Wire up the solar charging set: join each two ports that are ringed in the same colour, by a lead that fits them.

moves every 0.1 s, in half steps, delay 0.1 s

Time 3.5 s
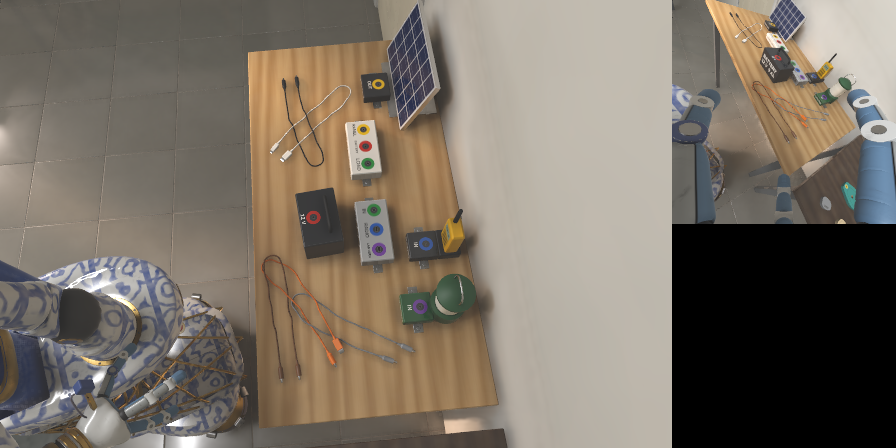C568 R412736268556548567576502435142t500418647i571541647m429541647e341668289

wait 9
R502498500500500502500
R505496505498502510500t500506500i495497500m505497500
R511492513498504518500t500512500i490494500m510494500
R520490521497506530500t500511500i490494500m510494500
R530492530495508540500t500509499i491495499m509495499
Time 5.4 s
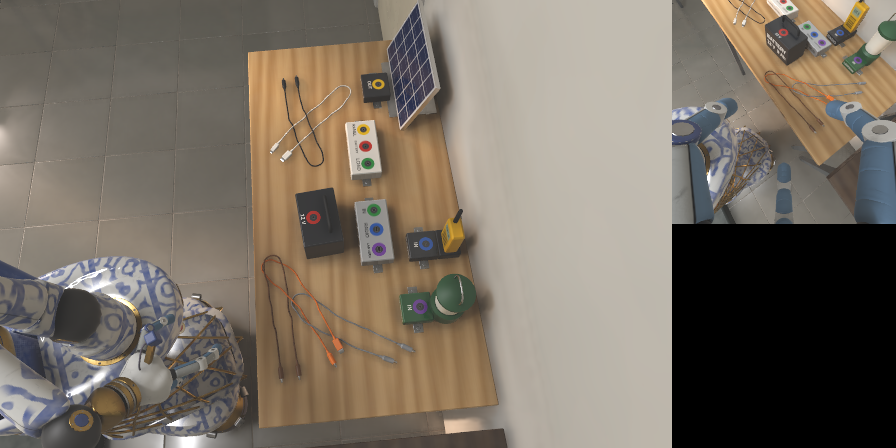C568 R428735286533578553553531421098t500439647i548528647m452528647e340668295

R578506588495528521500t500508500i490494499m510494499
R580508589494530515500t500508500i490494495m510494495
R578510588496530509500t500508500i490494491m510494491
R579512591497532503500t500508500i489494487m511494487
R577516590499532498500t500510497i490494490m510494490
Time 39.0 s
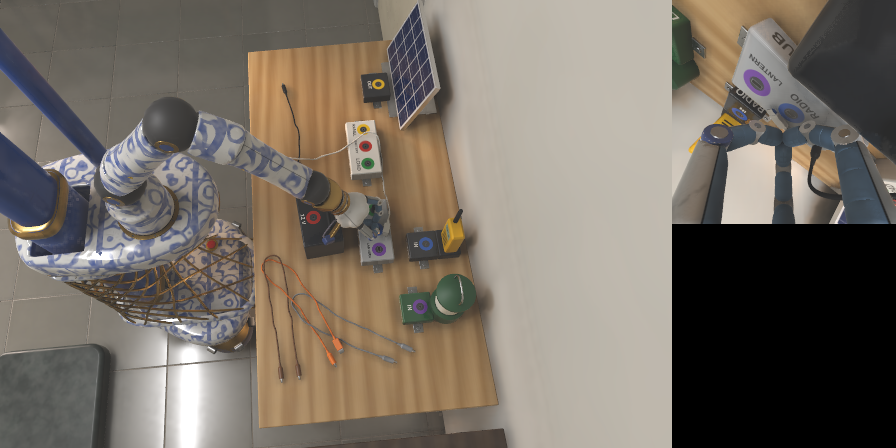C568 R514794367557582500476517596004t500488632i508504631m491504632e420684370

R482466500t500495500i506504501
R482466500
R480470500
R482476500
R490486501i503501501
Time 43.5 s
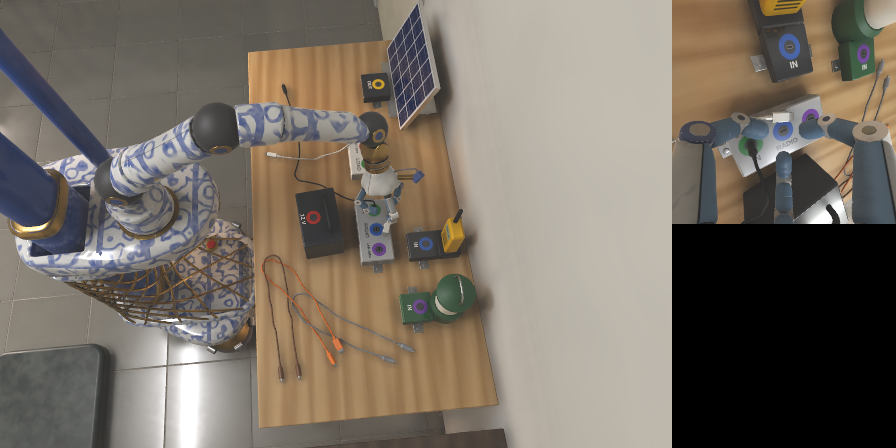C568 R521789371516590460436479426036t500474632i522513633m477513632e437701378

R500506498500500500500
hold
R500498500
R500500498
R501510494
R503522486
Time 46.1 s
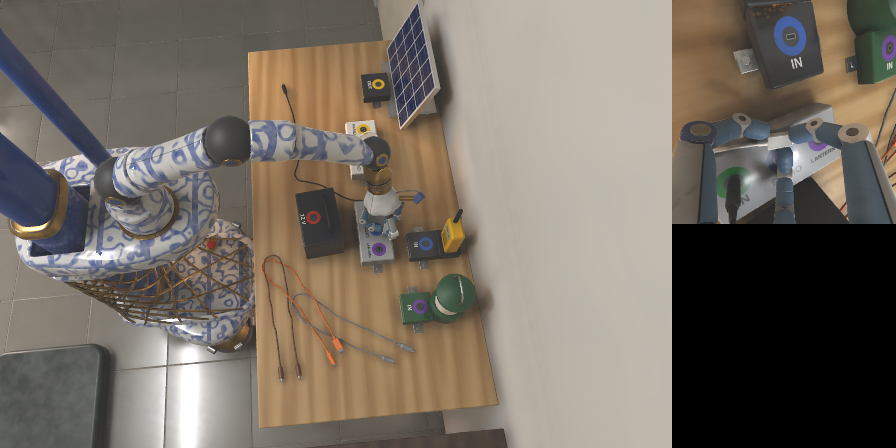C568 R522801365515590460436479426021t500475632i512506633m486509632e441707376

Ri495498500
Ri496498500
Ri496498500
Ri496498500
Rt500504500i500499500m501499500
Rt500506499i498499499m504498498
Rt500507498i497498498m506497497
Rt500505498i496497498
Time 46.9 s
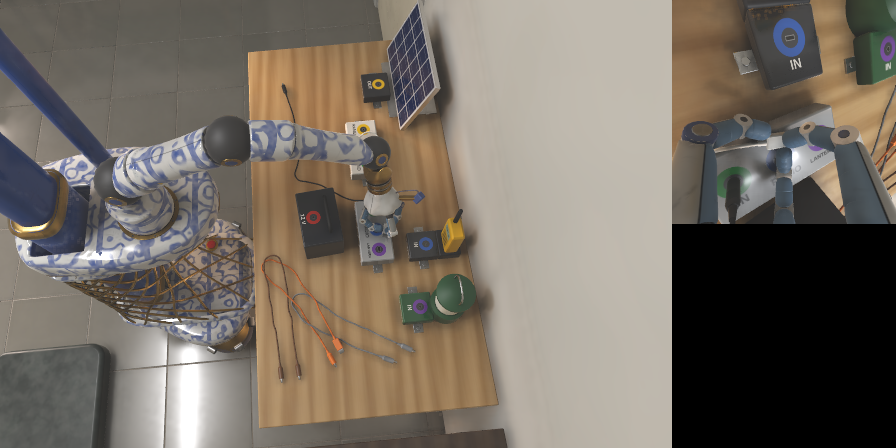C568 R522801365516590460436479426015t500477633i506504631m485509632e441707376

Rt500505498i496497498m506495497
Ri497498499
Ri499499500m505495497
hold
Ri500501502
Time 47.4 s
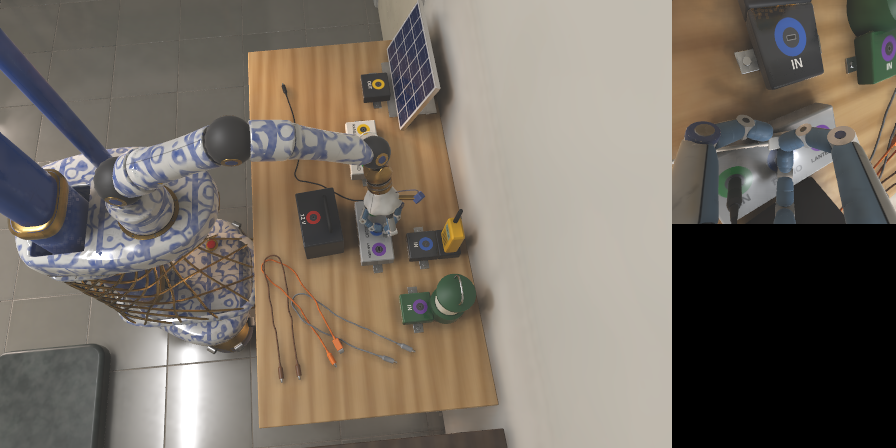C568 R522801365516590460436479426012t500479633i502501629m486510632e441707376

R500500498
R500496498
R497496492500504500500i501501502m506494496
R497496486498508498500t500505498i500501502
R494498476494512497500m504495497
R489498467490518497500
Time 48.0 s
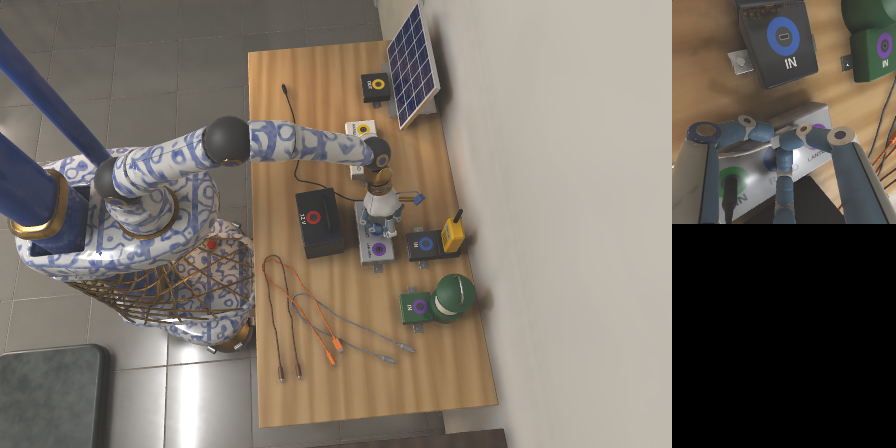C568 R522801363515590459433478429009t500480632i503502631m488508632e441707376

R486498457488522497500
R488500455486524497500t500503498
R488500457486522497500i500499499m502497499
R489500463488520499500t500502499
R491502471490516499500
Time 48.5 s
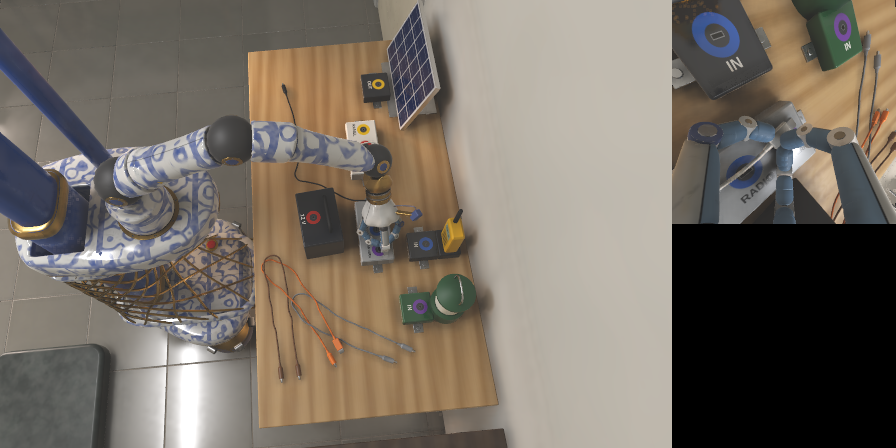C568 R519800351508584446420473446009t500481632i503502631m488508632e442709377

R496504480494510499500
R497502490
R498500496498502500500
hold
hold
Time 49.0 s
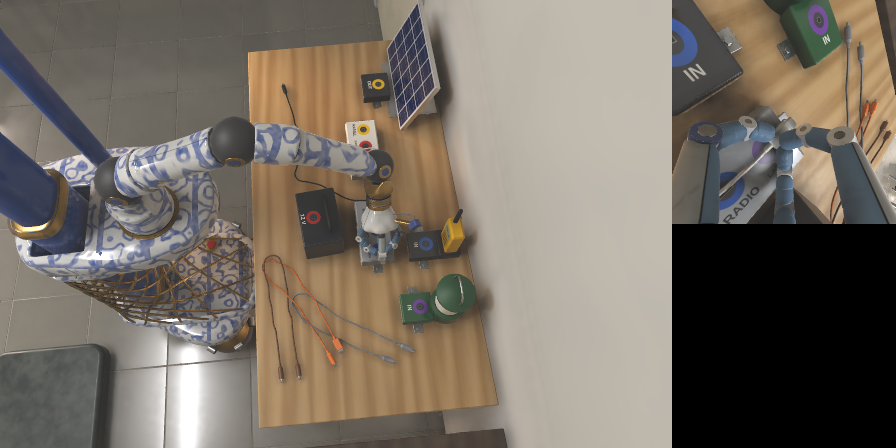C568 R517800348504582443416472453008t500481632i503502631m488508632e443710377

Rm501498499
Rt500501500m500499500
Rt500499500m499500500
Rt500498500i501501500m499501500
Rt500497500i502501500m498501500
Rt500497500i503502500m497502500
Rt500494500i507504500m494503500
Rt500493501i513507502m493503501
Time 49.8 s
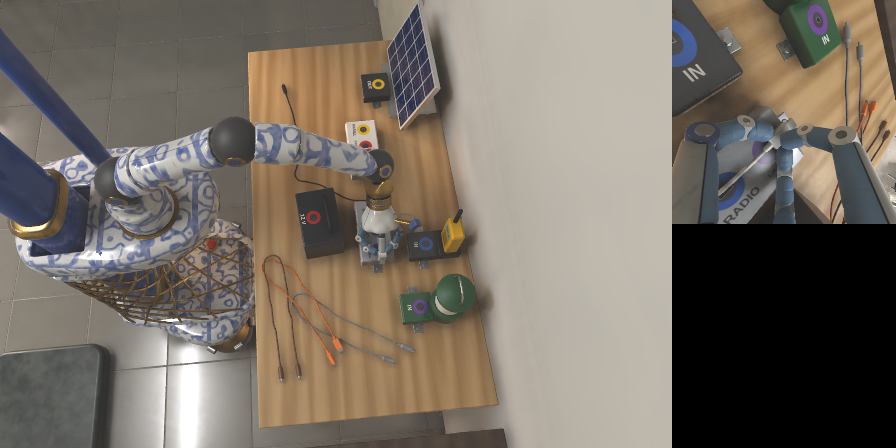C568 R517800348504582442416471453013t500478632i505503630m486509632e443710377

Rt500494501i513507502m493503501
Rt500495501m494502501
Ri505503501m498500501
Rt500504500m500499500
Rt500496502i499499499m501498499
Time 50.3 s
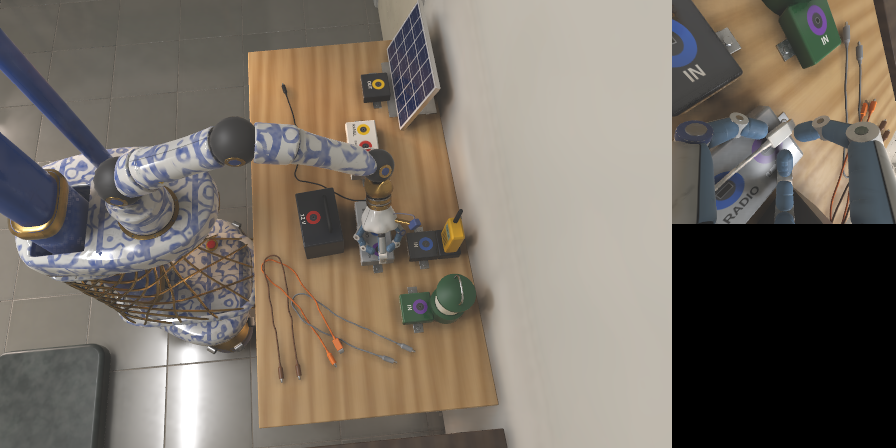C568 R517800348504582443416472453032t500472632i518511633m481512632e443710377

Rt500498501i496498497m504497497
R500502502t500501499i495497497m506496497
R501502510
R500500520t500501500i498499500m503498500
R498498522t500501500i498499500m502498500
R498498520t500501500
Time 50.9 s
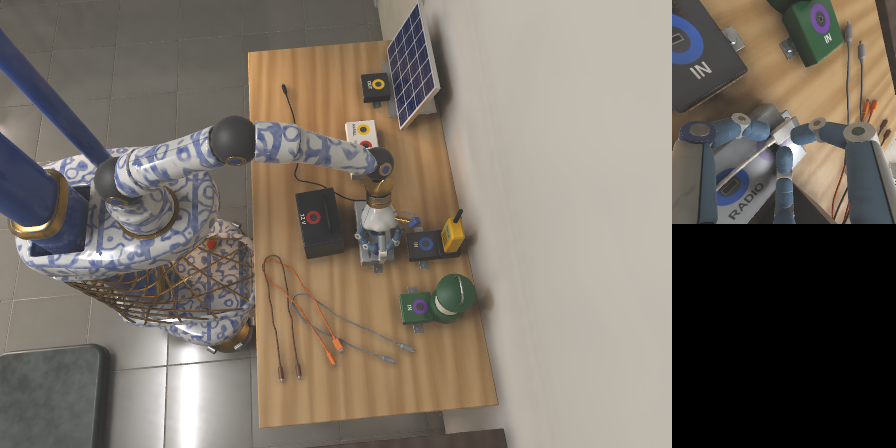C568 R517800350505582443416472453022t500475631i514508630m487508630e443710379

R499498512t500502499
Rt500504502i505503503m495503503
Rt500504502
hold
R500500498500502500500t500501500
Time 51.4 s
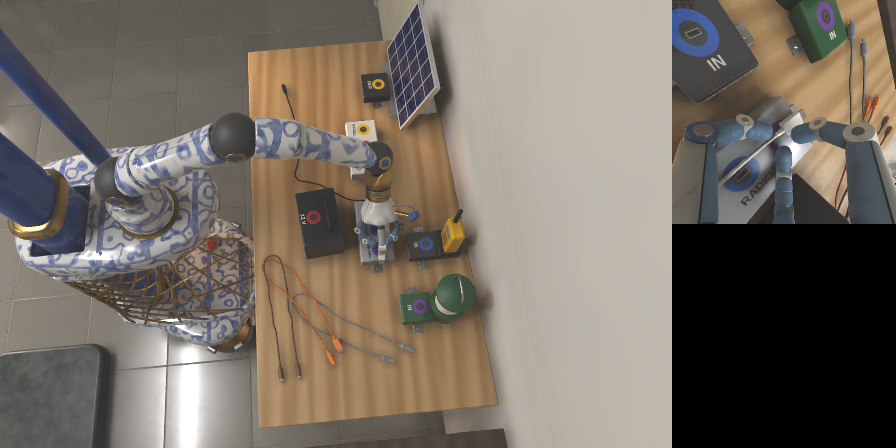C568 R517800353504582442416471453023t500479633i517510632m484509632e443710380

R503502492502512500500
R505504488502522500500
R505508490500516500500
R501510494
R502510498
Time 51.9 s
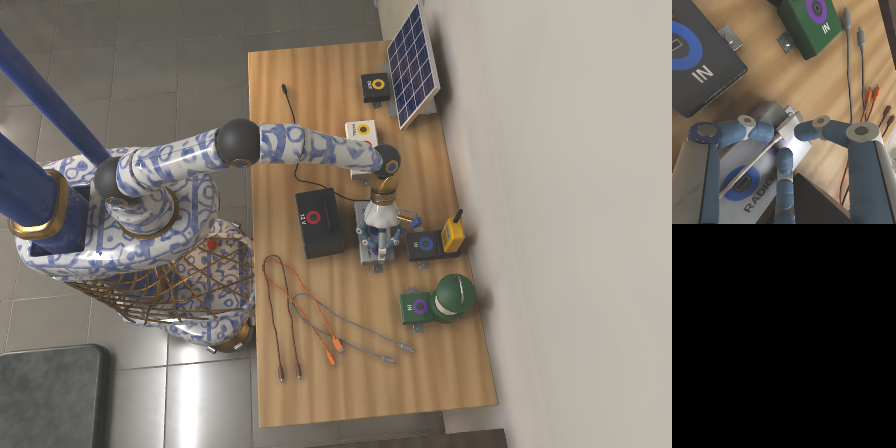C568 R518800351498582443412472462025t500480632i518510633m483512632e445715379

hold
Rm498498501
Rt500499501m497497501
Rt500502501i497498500m500496501
Rt500504501i495497500m502496501
hold
Rt500504500i495497499m503496500
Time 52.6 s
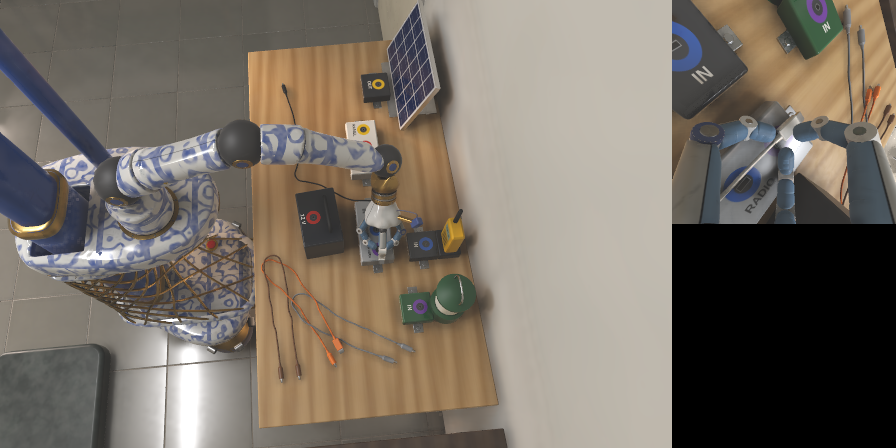C568 R518801351498582443412471462019t500483633i515509633m485512633e445715379

R500508496t500504500i495497500m503495500
Rt500504500m503495500
Rt500504500i496498500m503495500
Rt500505500i495497500m503496500
Rt500505500i495497500m503496501
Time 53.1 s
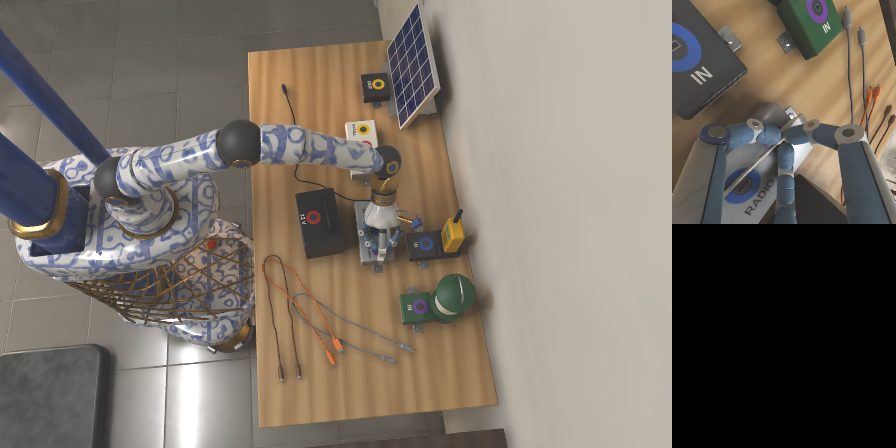C568 R518801351498582443412472462008t500488633i509505633m490508632e445715379

Rt500500499i499500499m499498500
Rt500502497i496498496m502496497
Rt500503496i496498496m503495495
Ri497498498m503496497
Rt500503498i496498498m503496498
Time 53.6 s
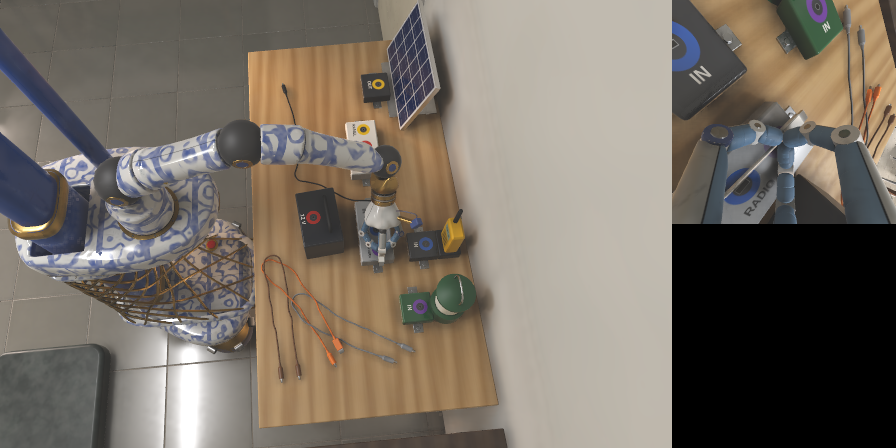C568 R518801351498582443412472462002t500490632i506503631m492507631e445715379

Rt500504498
Rm504495497
Rt500505497i495497497m505494496
hold
R500498498t500507496i494497496m507493495
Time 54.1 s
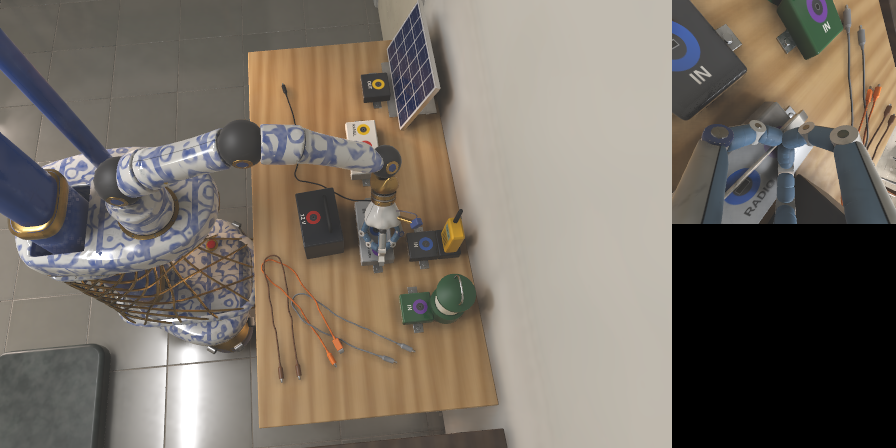C568 R518801351498582443412472462001t500490632i505503631m492507631e445715379

R500492498
R500482500t500506496m506494495
R500474502500502498500t500505497i496498497m505495496e493486509
R500460502499504486500
R498444504497508470500
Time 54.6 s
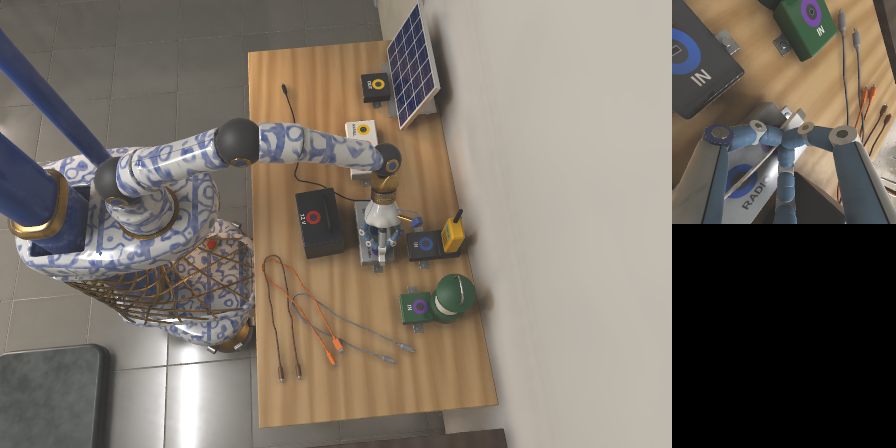C568 R518797351499582443411473463001t500490633i505503631m493507632e443711380

R495430506496512454500
R493424509499516444500
R493420513505520439500t500506496i495497496m506494495
R493418515511520437500i494497496
R493422517519520438500t500507495i493496495m507493494
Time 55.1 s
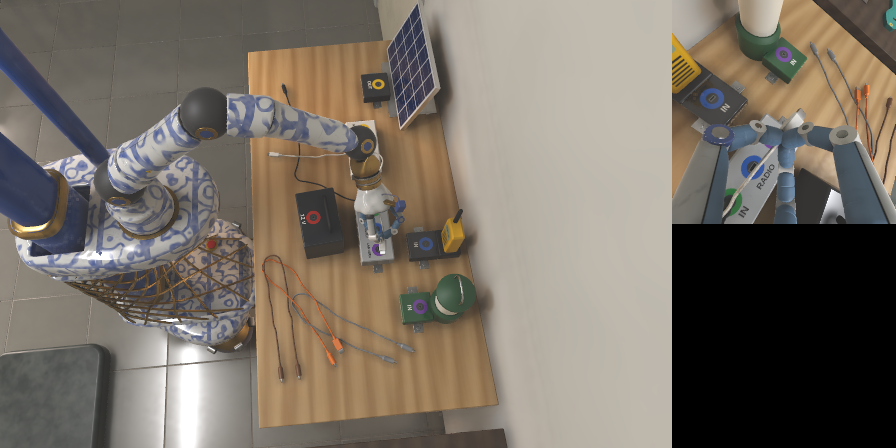C568 R518778353528576441404517476001t500490633i505503631m493507632e426689385

R494428519525522440500
R494438521533522443500t500506496i494497496m506494495
R494452523541522446500t500507495i493496495m507493494
R494472523550522451500t500506496i494497496m506494495
R494492523556522457500t500505497i495498497m505495496
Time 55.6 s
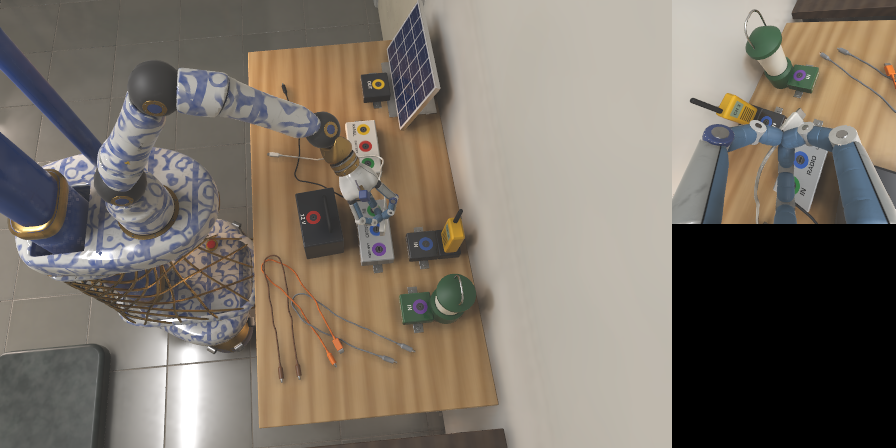C568 R517762358556568453425566506001t500490633i505502631m493507632e410677386

R496514522563520464500i495497497m505494496
R496532520568518472500
R497548514571518482500t500506496i494497496m506494495
R497558510569516490500t500507495i493497495m507494494
R499562506564514494500t500508495i493496494m508493493
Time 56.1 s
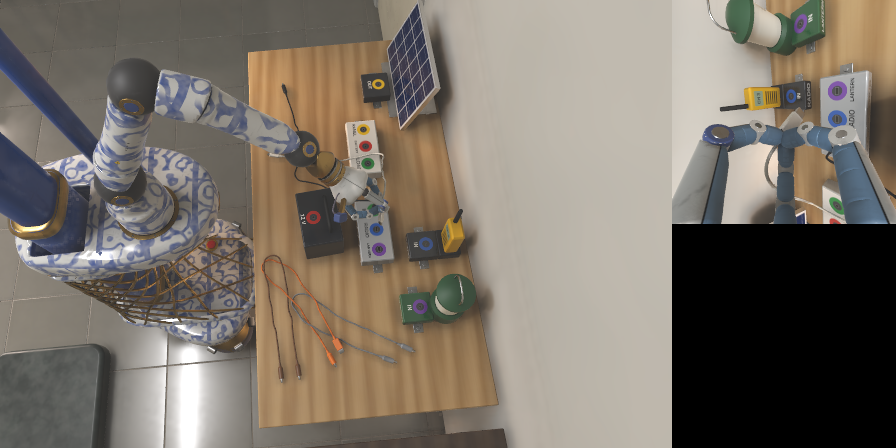C568 R516769365568571483449563559001t500490633i505502631m493507632e408676380

R500560504556510499500
R500560502546506502500
R500556500534504501500
R498546502518502500500
R498532502508500501500t500507496i494497496m506493495
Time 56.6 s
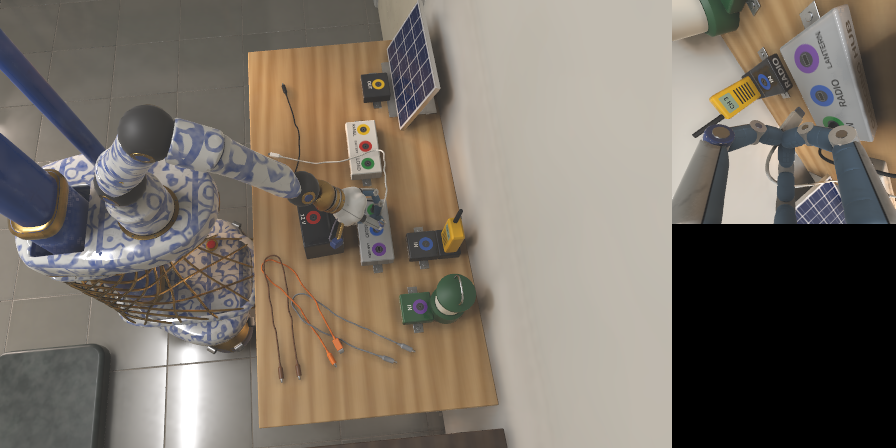C568 R516784366568573507455533583001t500490633i505502631m493507632e415682362

R500516500t500506497i495497497m505494496
Rt500506496
hold
hold
hold
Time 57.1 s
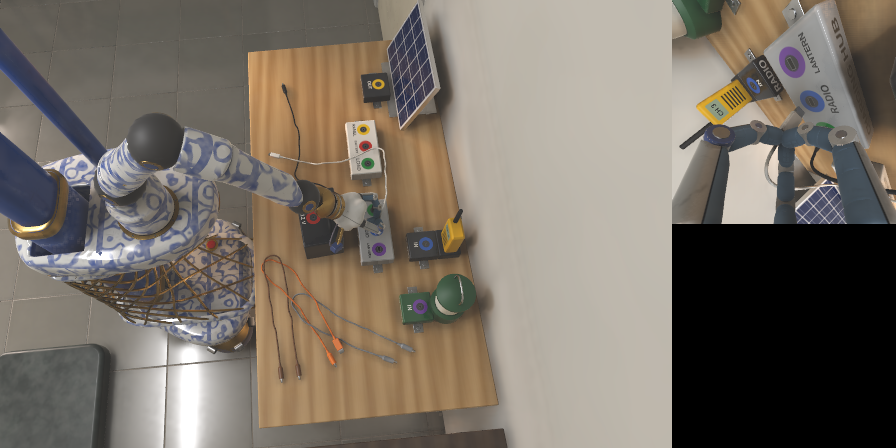C568 R516787367568573509455532584001t500490633i505502632m493507633e416683361

R498504500502504500500t500507495i493496495m507493494
R498508500506508499500t500510492i489494491m511491490
R496512500508510501500t500511492
R496514498508510501500
R496512498508510501500m511490490
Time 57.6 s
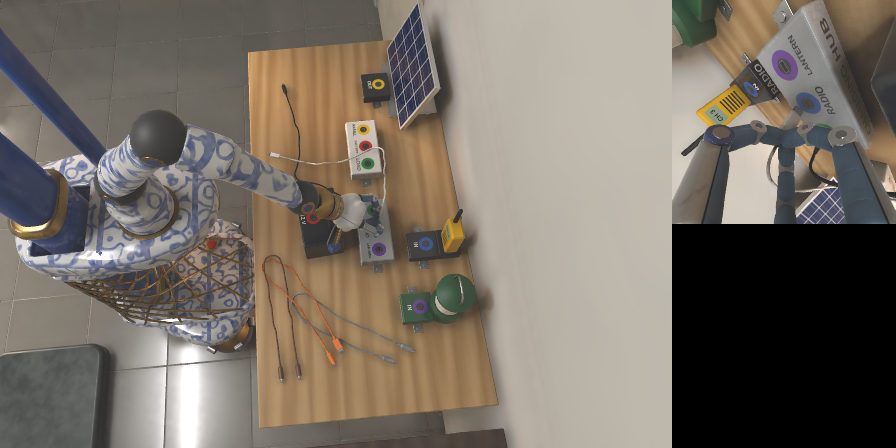C568 R515790367568573508460527588000t500491633i504502632m493507633e418683363

R496510498508510499500
R498508500506508499500
R498508500504506500500
hold
hold
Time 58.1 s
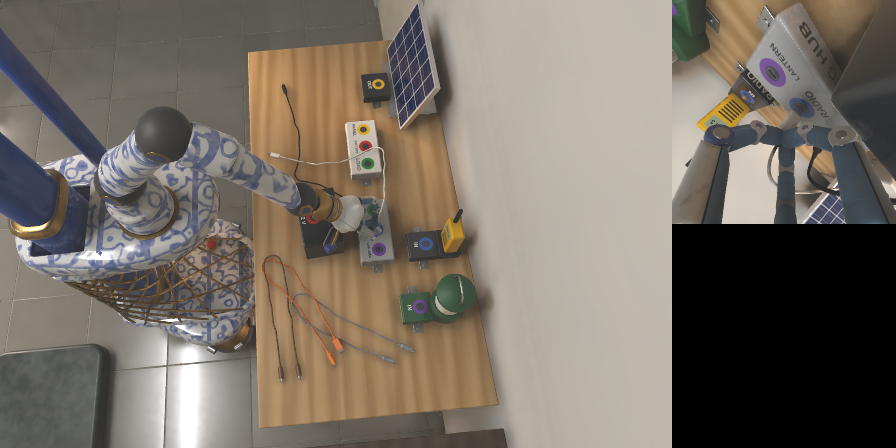C568 R515792366568573507466523591000t500491633i504502632m493507633e419684365

hold
R502500500505504506500
R504502502507508511500
R504504502505508510500
R504504504
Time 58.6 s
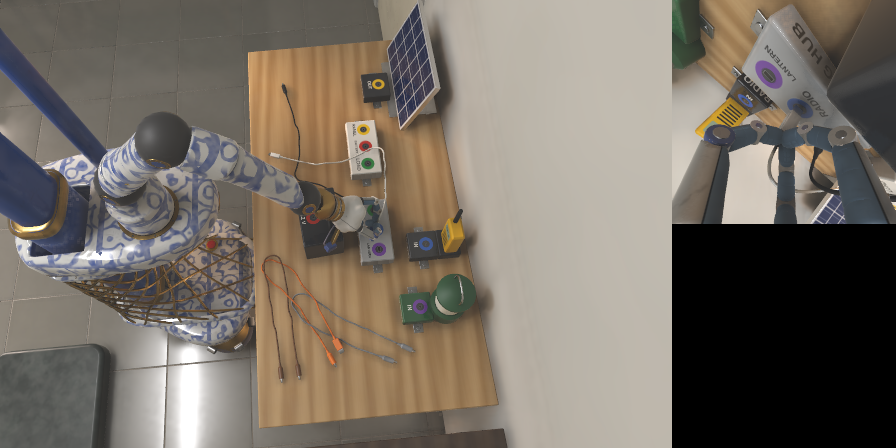C568 R515792366565576506469518593000t500491633i504502632m493507633e419684362

R502502504
R502502502
R500504502
Rt500512492i488493490m512490489
R498506500t500513490i486492488m514489487
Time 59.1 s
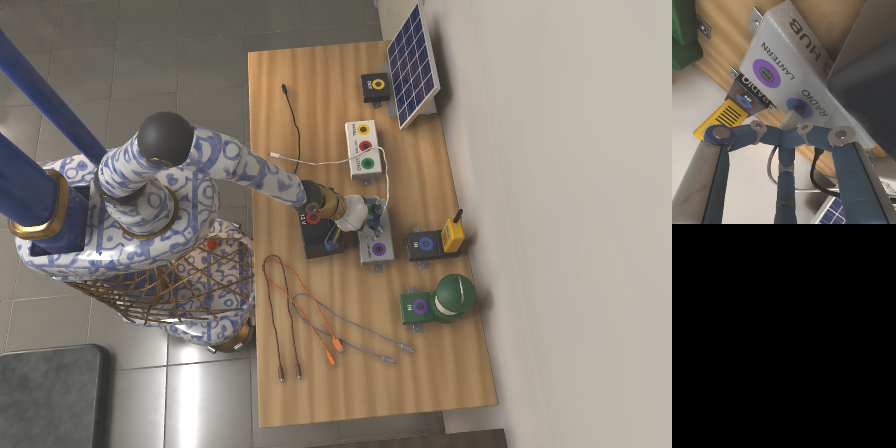C568 R516793367565576506469519593000t500491633i504502632m493507633e420685363

Rt500514489i485491486m515488485
Rt500515489i484491486m516487485
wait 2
R500502500
R500498500
R502498500
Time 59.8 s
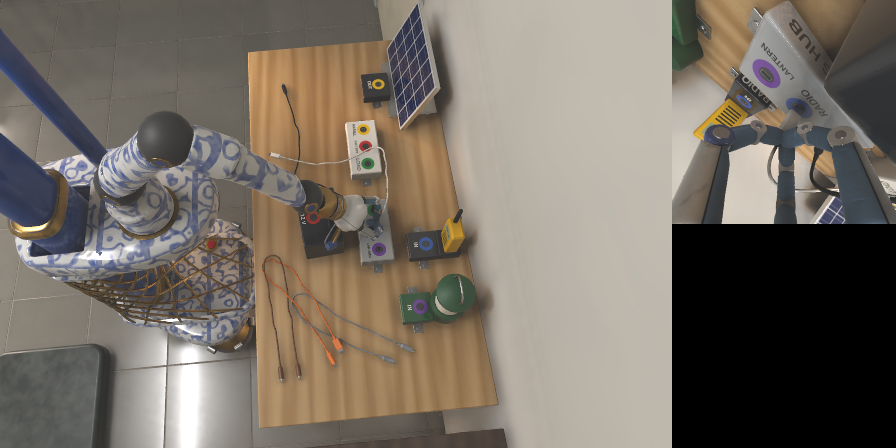C568 R515793367565576506469518593000t500491634i504502632m493507633e419685363

Rt500514490i485492487m514488486
R502500500t500512492i488493490m512490489
R500502500
R500504500
R500504500
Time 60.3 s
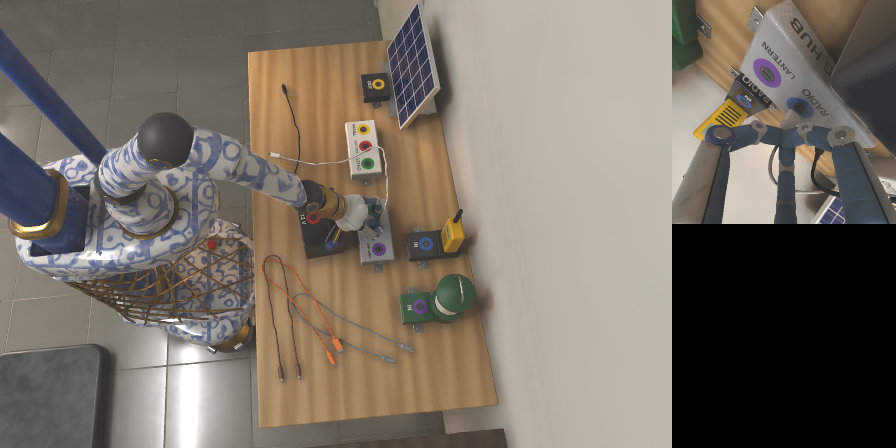C568 R516793367565576506469518593000t500491634i504502632m494507633e420685363

R500506500t500513490i486492488m513489487
R500508500t500514489i485491486m515488485
Rt500515488i483490484m516487483
hold
hold
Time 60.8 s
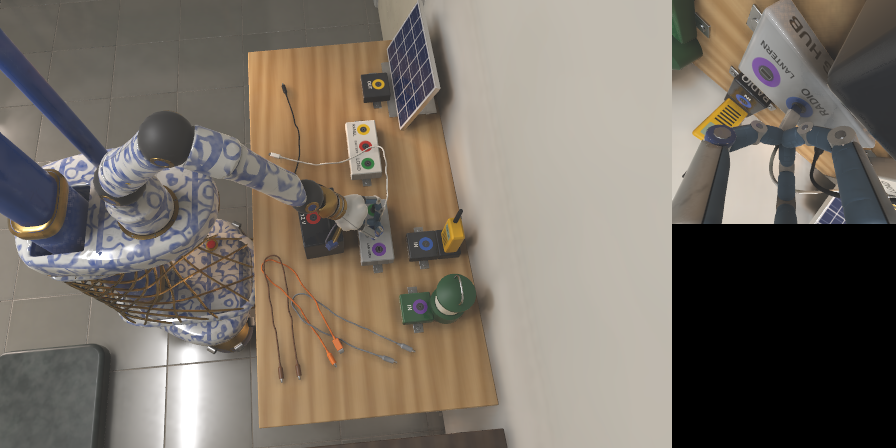C568 R516793367565576506469519593000t500491634i504503632m494508633e420685363

R500502498
R500498500502502500500
R500496500508508497500
R498496500512514495500t500514490i485491487m515488486
R498498500510512495500t500512492i488493490m512489489
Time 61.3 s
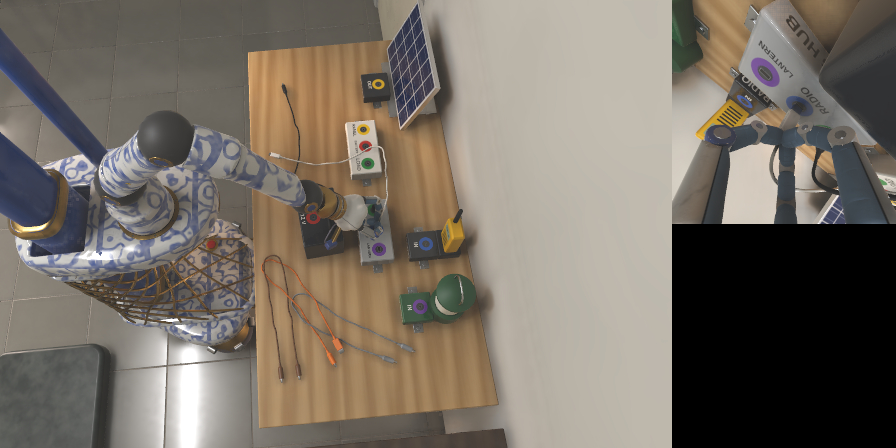C568 R516792367566575506475515596000t500491634i504502632m494507633e419684364

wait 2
R500500500
hold
R500502502
hold
R500502500
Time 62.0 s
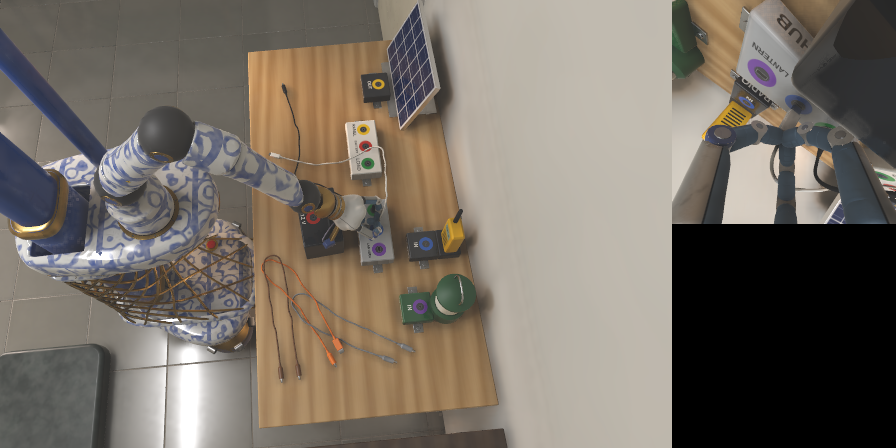C568 R516792367567574506477513596000t500491634i504503632m494508633e420684366

R500504500e503502508
Re505502510
R500506500500500502500t500513490i486492488m514488487
R500508498t500514489i484491486m515487485
R500508500t500516488i483490484m517487483
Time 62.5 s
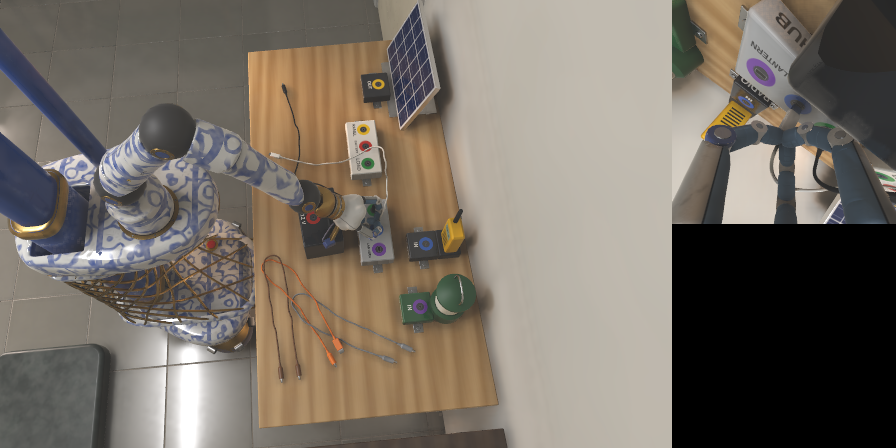C568 R516792367567574506477513596000t500491634i504503632m494507633e420684366

hold
hold
R500510500
hold
R500508500
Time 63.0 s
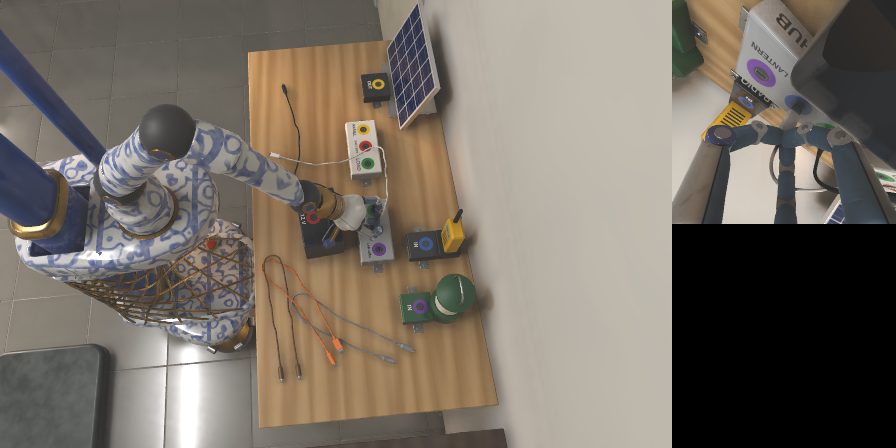C568 R516793367567574506477513596000t500492633i504502632m495507633e421685366

R502494500t500513490m515487484
R500486500
R500490500
R500494500
hold
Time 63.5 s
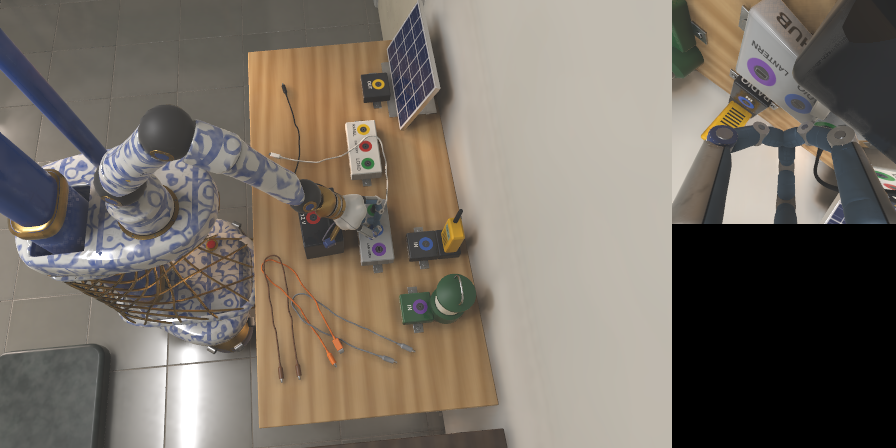C568 R516792368567574506477513596000t500493632i504502632m495506632e420684366

hold
Rt500509493i487493489m511490489
Rt500505496i492496494m505493494
Rt500502497i495499496m502495496
R498496498t500498499i500502498m498497498
R496488498t500491500i508507500m491502499
R492476499t500486500i514509501m487506500
R488468499m489506501
